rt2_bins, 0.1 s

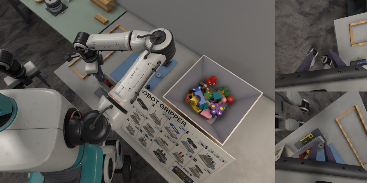R 376 -159 122, 0 0 -100, 100 6 0, 25. L 319 140 120, 0 0 -100, 67 -74 0, 70. Base. Camera -83 -388 900, 42 5 -90, -2 -100 -7

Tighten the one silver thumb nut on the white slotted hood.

0 128 128 128 128 128 127 186 128 128 128 128 128 128 116 128 128 128
